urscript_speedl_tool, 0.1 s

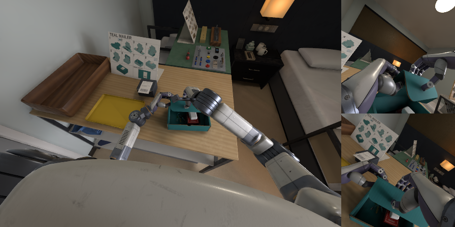R 77 471 372, -15 97 17, 2 -17 99, 36, tips 15 22 124, 21 73 125, 4 74 125, -12 72 122, -27 73 109. L 22 492 403, 99 15 8, -2 53 -85, 3, tips 18 -36 123, 21 -54 125, 5 -54 125, -13 -54 122, -27 -54 109. Base. Head 11 57. Camera 1543, 0 84 54, 100 0 0

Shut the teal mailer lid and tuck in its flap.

speedl(in_tool([0.000, 0.000, 0.000, 0.00, 0.00, 0.00]), a=5) # right
rq_move(199) # right
set_thumb([0.000, 0.000, 0.000]) # right
set_index([0.000, 0.000, 0.000]) # right
set_middle([0.000, 0.000, 0.000]) # right
set_ring([0.000, 0.000, 0.000]) # right
set_little([0.000, 0.000, 0.000]) # right
speedl(in_tool([0.000, 0.000, 0.000, 0.00, 0.00, 0.00]), a=5) # left
rq_move(229) # left
set_thumb([-0.001, 0.018, 0.002]) # left
set_index([-0.003, -0.027, 0.003]) # left
set_middle([0.000, -0.025, 0.003]) # left
set_ring([-0.003, -0.023, 0.002]) # left
set_little([-0.009, -0.021, 0.000]) # left
set_base([0.000, 0.000, 0.00])
set_head([0.00, 0.00])
